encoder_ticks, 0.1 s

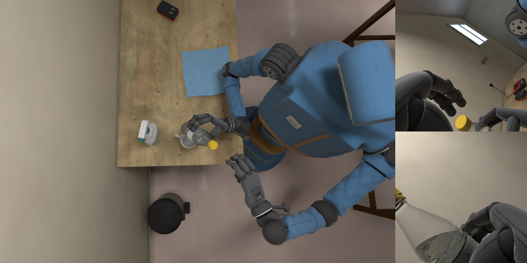R joints 0 31 -32 134 92 83 -52, 419 -316 306, 97 -24 7, -23 -74 63, 48, tips 17 14 123, 26 78 124, 6 79 124, -15 79 121. L joints 71 -1 -37 78 109 -77 -60, 430 -133 411, -9 -68 -73, 49 61 -63, 62, tips 17 -7 124, 27 -87 125, 6 -85 125, -16 -85 121. Torso joints 467. Camera 522 -244 1206, -13 -9 -99, -64 77 1
2048,2397,1688,3575,3094,2988,1453,48,17,14,123,26,78,124,6,79,124,-15,79,121,2852,2042,1623,2930,3288,1178,1368,62,17,-7,124,27,-87,125,6,-85,125,-16,-85,121,467

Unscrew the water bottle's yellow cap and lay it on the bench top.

2024,2384,1649,3516,3031,2993,1512,34,20,37,119,26,66,123,6,71,122,-16,76,121,2870,2028,1583,2920,3285,1186,1305,55,17,-11,124,27,-82,125,6,-80,125,-16,-80,121,466
